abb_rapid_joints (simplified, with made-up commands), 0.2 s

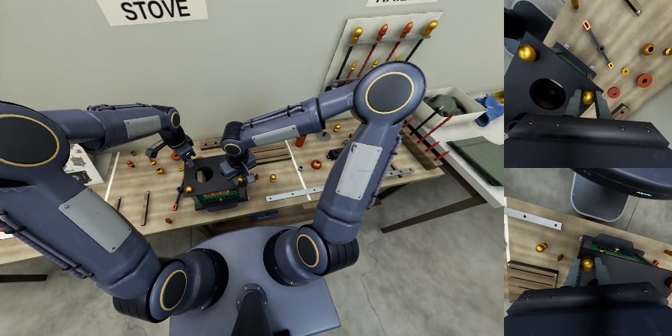R joints -3 34 42 115 -43 61 -130, 344 -30 201, 0 0 -100, -35 94 0, 25. L joints -17 30 -7 100 -20 55 146, 463 161 200, 0 0 -100, 83 56 0, 25. Torso joints 478. Base. Camera 41 -14 758, 52 -11 -85, -20 -98 0
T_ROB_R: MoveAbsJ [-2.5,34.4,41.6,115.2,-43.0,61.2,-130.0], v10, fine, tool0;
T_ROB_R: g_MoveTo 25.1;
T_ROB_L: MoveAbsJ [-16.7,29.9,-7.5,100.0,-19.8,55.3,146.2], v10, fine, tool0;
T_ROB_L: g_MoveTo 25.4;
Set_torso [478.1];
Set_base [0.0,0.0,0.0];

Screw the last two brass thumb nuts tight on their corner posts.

T_ROB_R: MoveAbsJ [-2.7,34.3,41.4,115.2,-42.8,61.2,-129.0], v10, fine, tool0;
T_ROB_R: g_MoveTo 17.3;
T_ROB_L: MoveAbsJ [-16.6,29.9,-7.3,100.0,-20.0,55.4,145.4], v10, fine, tool0;
T_ROB_L: g_MoveTo 15.5;
